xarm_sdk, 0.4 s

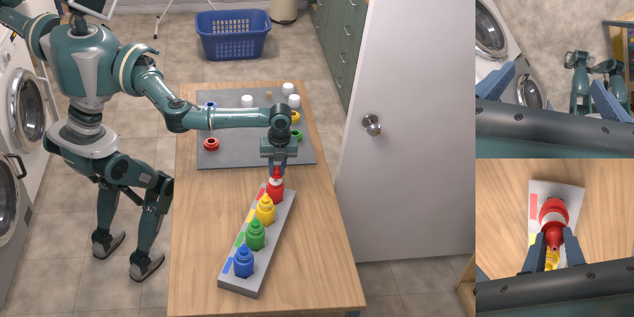R 9 -776 967, -3 -1 -100, 54 -84 0, 25. L 286 366 1077, 1 0 -100, 0 -100 0, 110. Base. Camera -975 -1237 2017, 63 38 -68, 52 -85 0
right.set_servo_cartesian([9.4, -776.4, 966.8, -179.8, 1.6, 32.5])
right.set_gripper_position(194)
left.set_servo_cartesian([286.1, 366.4, 1076.7, 180.0, -0.4, 0.1])
left.set_gripper_position(850)
base.move(0.0, 0.0, 0.0)

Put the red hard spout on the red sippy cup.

right.set_servo_cartesian([10.8, -775.0, 954.8, -179.3, 1.6, 32.5])
right.set_gripper_position(164)
base.move(-0.2, -0.1, 0.0)
